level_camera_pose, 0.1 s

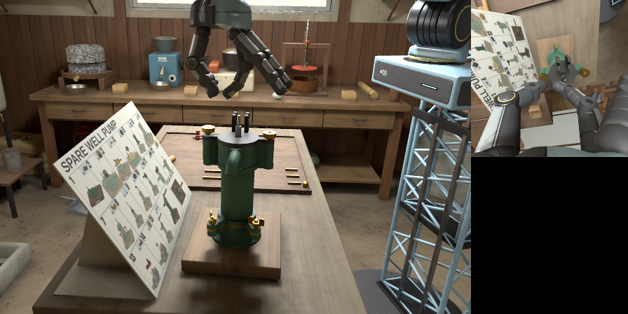R -26 159 762, 1 100 0, 95 0 -30, 9, tips 0 -17 176, 30 125 157, 0 15 178, -30 125 157. Base. Camera 1392, 1 37 93, 100 -2 0
R494540441501600500595500470009t500500500i500500500m500500500r500500500 B500500500

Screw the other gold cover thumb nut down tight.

R491542439500600500600500503009
